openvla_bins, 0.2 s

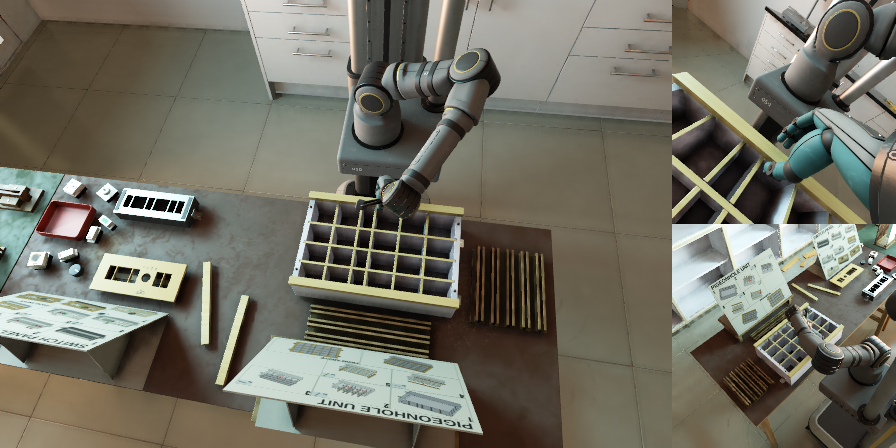R 110 -61 1107, -13 45 88, 11 -88 46, 32, tips 13 17 104, 17 61 105, 3 61 105. Base. Camera 1079, -8 -47 -88

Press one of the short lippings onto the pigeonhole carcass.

99 146 120 126 114 101 100 128 128 128 128 128 128 128 128 128 128 128 128
